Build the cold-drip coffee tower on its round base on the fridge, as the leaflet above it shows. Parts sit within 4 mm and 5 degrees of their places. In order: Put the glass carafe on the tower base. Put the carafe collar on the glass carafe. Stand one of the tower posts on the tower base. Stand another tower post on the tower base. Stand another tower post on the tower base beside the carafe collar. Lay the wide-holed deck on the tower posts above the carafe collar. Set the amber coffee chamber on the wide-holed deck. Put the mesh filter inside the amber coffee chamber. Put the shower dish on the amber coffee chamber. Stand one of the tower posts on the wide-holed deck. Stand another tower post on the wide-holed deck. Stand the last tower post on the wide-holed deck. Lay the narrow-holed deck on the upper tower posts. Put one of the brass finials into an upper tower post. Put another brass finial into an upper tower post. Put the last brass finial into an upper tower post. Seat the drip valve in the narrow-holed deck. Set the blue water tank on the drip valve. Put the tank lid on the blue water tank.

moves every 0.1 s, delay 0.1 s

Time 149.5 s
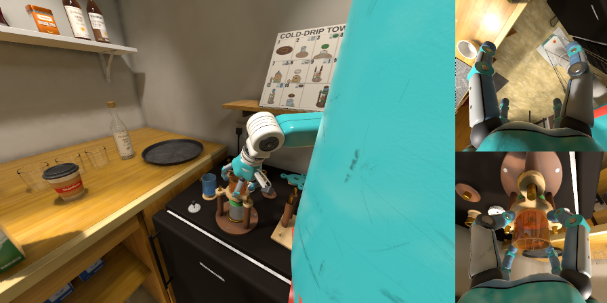C524 R507573349479590538407469521069t500459623i541500623m500541623r459500623e590517332 L399503259500600500554500584126t500573623i573500623m500427623r427500623e395462188 E442525

R500497500
R500491500
R501485499
R501479499
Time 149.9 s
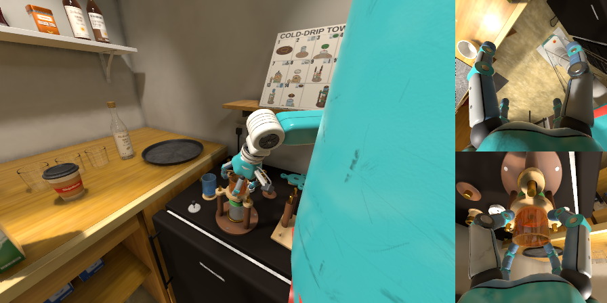C524 R507571349479590538407469521071t500458623i542500623m500542623r458500623e590516332 L399503259500600500554500584126t500573623i573500623m500427623r427500623e395462188 E442525

R501476500
R500477500
R500481500
R500489500
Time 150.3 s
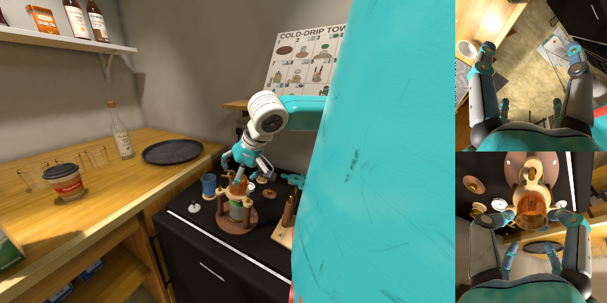C524 R507561349479590538407469521071t500458623i542500623m500542623r458500623e590512335 L399503259500600500554500584126t500573623i573500623m500427623r427500623e395462188 E442525

hold
hold
R491496502t500504500i496500500m500496500r504500500
R480494505499499499500t500512500i488500500m500488500r512500500
